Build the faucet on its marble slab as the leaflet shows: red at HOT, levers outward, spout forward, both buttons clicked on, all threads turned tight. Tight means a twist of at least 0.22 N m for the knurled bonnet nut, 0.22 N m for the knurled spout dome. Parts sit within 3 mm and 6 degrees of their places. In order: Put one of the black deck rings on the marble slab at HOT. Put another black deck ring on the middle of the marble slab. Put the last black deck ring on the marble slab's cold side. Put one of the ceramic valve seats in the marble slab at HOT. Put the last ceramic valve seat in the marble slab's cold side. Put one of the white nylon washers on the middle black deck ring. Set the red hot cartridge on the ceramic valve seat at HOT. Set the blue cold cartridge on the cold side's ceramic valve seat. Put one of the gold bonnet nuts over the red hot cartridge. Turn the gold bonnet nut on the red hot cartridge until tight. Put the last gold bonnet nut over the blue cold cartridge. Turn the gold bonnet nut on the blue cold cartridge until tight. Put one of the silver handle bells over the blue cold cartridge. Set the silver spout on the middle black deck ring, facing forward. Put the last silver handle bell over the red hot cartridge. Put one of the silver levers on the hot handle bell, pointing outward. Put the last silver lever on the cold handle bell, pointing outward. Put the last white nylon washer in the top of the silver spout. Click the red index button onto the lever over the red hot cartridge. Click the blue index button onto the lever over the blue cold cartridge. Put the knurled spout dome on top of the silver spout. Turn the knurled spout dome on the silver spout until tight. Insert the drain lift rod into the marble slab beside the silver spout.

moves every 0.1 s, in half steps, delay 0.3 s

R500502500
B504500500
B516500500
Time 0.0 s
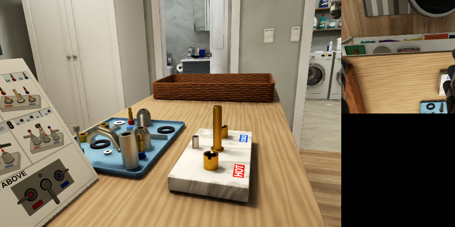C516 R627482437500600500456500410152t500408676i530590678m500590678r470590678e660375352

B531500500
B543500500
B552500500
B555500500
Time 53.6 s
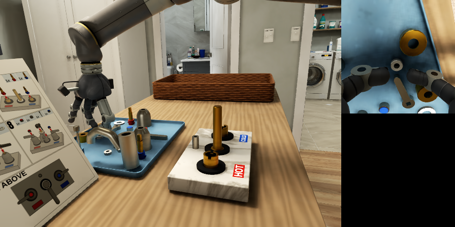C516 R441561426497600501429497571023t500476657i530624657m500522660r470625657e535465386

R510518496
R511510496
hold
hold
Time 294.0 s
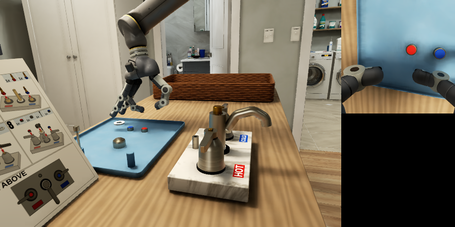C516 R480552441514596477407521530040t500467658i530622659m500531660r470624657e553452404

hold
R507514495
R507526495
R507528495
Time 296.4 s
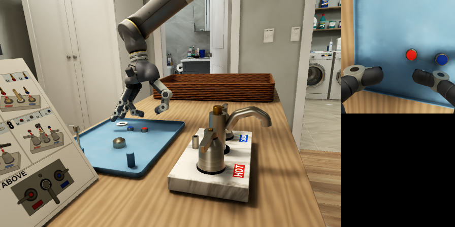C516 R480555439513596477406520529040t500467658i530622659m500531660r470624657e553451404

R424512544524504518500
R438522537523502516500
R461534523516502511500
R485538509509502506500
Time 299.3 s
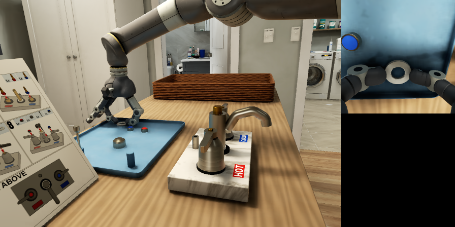C516 R453567456495600502407495535031t500471658i530618663m500526660r470620661e541476400

R517494491
R517490491i500501499r500502499
R517484491
R517480491500500498500
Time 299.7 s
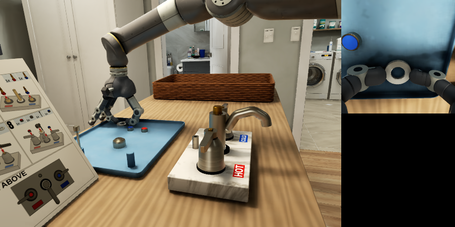C516 R453567456495600502407495535031t500471658i530610669m500526660r470608670e541476400

R516474489
R518472487
R524472488
hold
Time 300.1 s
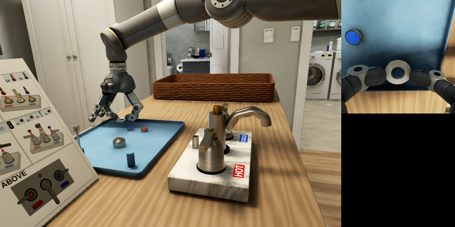C516 R452562457496600501406496535031t500471658i530607671m500526660r470609669e540478399

hold
R520502486
hold
hold
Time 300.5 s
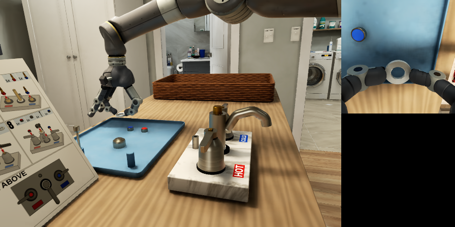C516 R453558457496600502406496535031t500471658i530607671m500526660r470609669e541474399

hold
R518498489500500502500
R522494484501500504500
R525492479
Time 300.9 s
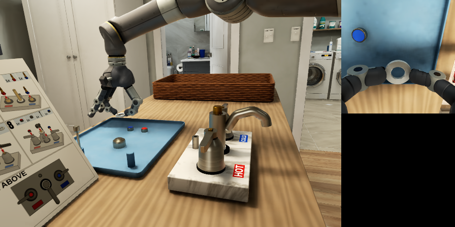C516 R453558457496600501406496535031t500471658i530607671m500526660r470609669e541474399

R523490480
R520494484
R518494487
R522492484
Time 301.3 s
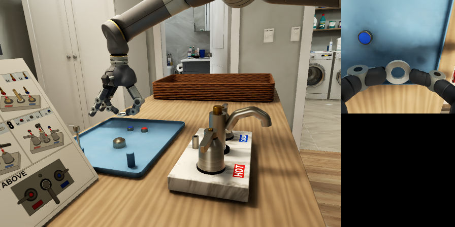C516 R455557454494600502407494535031t500471658i530607671m500526660r470609669e544465400

R529486470
R537482459502502502500e514466498
R545476454
R553472446
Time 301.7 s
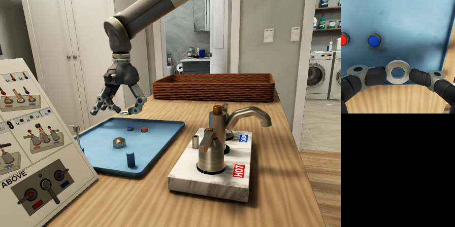C516 R458555452494600502407494535031t500472658i530607671m500526660r470609669e546458400

R560470435
R568466425
R577460417
R582458412
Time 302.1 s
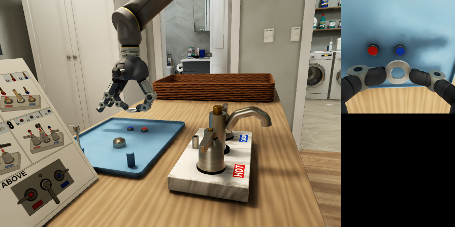C516 R468550440493600503407493536031t500472658i530607671m500526660r470609669e555439397

R582458412498502498500
R582458412
R582460410
R582460410
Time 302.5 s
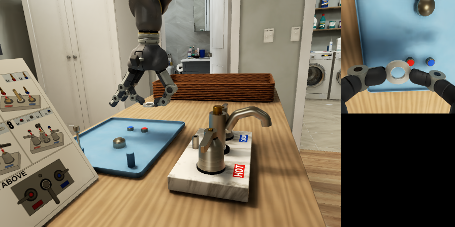C516 R487540420493600504407492536031t500472658i530607671m500526660r470609669e572414384

R582464410497500496500
R582470410
R578480415
R570490423
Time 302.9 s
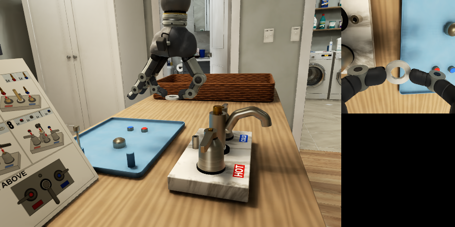C516 R502532403493600504407492537031t500472658i530607671m500526660r470609669e583403373

R558498435
R544504450
R532510464
R521510478
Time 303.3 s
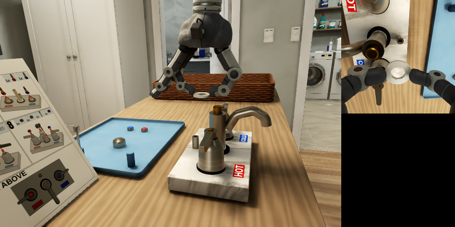C516 R520529383493600503407493537031t500472658i530607671m500526660r470609669e599394355

R510506490
hold
hold
R504506497498502498500
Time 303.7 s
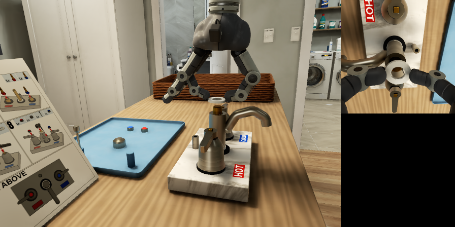C516 R525530378494600503407493537031t500472658i530607671m500526660r470609669e601393352

R504510497
R504510497
R504508497
R504506497
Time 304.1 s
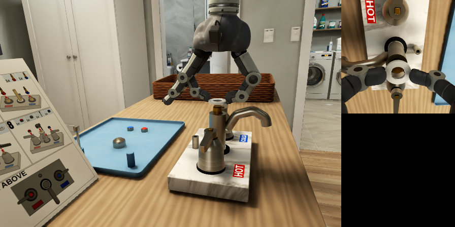C516 R525531378495600502408495538031t500472658i530607671m500526660r470609669e601393353

R502506500
R502506500
R502506498
R504506497
